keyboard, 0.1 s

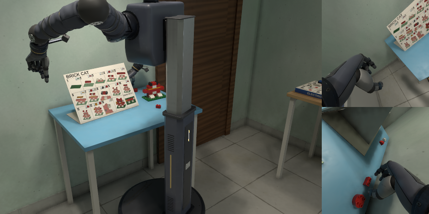R -247 674 1986, -15 97 20, -81 0 -59, 29, tips 15 16 124, 15 77 125, 7 44 74, -10 40 66, -21 39 59. L -499 349 1162, 0 100 0, 58 0 -81, 31, tips 15 -15 124, 15 -78 125, 6 -43 74, -10 -40 66, -21 -40 59. Base. Camera 722, 0 39 92, 100 1 0

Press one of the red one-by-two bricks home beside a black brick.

R> f6 x6 thumb 0 2 0 index 0 -2 0
